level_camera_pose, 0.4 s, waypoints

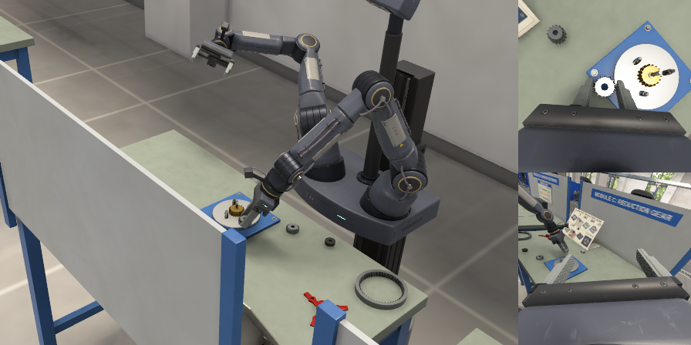R -121 852 2010, -16 7 -98, -93 -35 13, 110. L 19 1133 1538, -52 85 2, 5 0 100, 40. Base. Camera 1208, 3 53 85, 100 -5 0
R470713753484507402407465513110 L505783634448585502505500600040 B500500500

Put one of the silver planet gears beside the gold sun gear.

L508782655449586510520500598001
